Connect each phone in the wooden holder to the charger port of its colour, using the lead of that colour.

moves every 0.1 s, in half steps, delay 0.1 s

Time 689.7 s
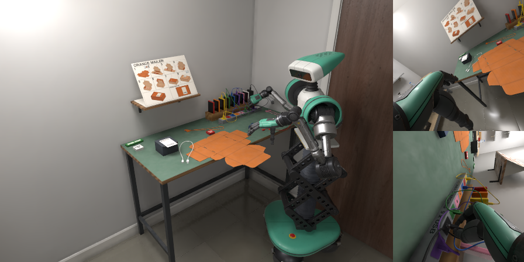C524 R606710831460574555418498443000t514539624i516558625m507545562r490543556l478542551e679698751 L575657571477596515582527449096t515512623i521394624m504394625r487393622l472396602e650686539

hold
hold
R501500498502496501500
R501502498502492501500
R503502500502490501500
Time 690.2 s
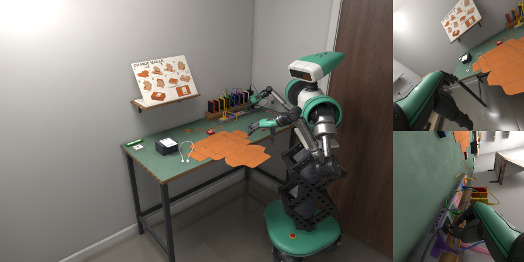C524 R606710831459573554419498441000t514539624i516558625m507545562r490543556l478542551e679698751 L575657571477596515582527449096t515512623i521394624m504394625r487393622l472396602e650686539

R502502501502492501500
hold
R500502500
R500504500
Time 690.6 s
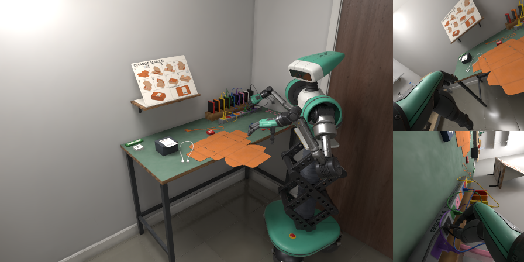C524 R606711831456573553422497438000t514539624i516558625m507545562r490543556l478542551e679697752 L575657571477596515582527449096t515512623i521394624m504394625r487393622l472396602e650686539

hold
R500506500
hold
hold
